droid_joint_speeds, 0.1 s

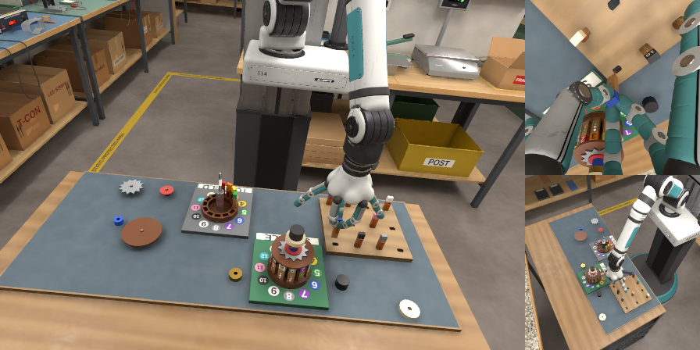R joints -20 42 106 0 32 23, 545 174 108, 0 0 -100, 100 -6 0, 6, tips 0 -11 147, 101 -33 139, 6 8 147, -7 9 147, -101 -33 139. Torso joints 819. Base. Camera 1102 -19 639, -80 0 -60, -6 99 8

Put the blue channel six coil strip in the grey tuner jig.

[0.31, -0.38, 0.33, 0.02, 0.08, 0.95, 1.00, 0.000, 0.000, 0.000, 0.000, 0.000, 0.000, 0.000, 0.000, 0.000, 0.000, 0.000, 0.000, 0.024, 0.006, 0.012, 0.000, 0.000, 0.000, 0.00]
